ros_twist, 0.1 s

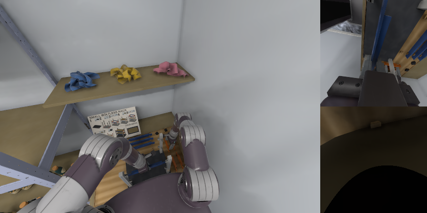R 452 -257 35, 1 22 -98, -100 1 0, 85. L 268 -25 203, 0 -27 -96, 100 0 1, 15. Base. Camera 21 -28 983, 68 -23 -69, -32 -95 0

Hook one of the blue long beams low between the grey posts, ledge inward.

right_twist: {linear: {x: 0.000, y: 0.000, z: 0.000}, angular: {x: 0.00, y: 0.00, z: 0.00}}
right_gripper: {position: 0.075}
left_twist: {linear: {x: -0.025, y: -0.019, z: -0.008}, angular: {x: 0.01, y: 0.01, z: 0.09}}
left_gripper: {position: 0.000}
cmd_vel: {linear: {x: 0.000, y: 0.000}, angular: {z: 0.00}}
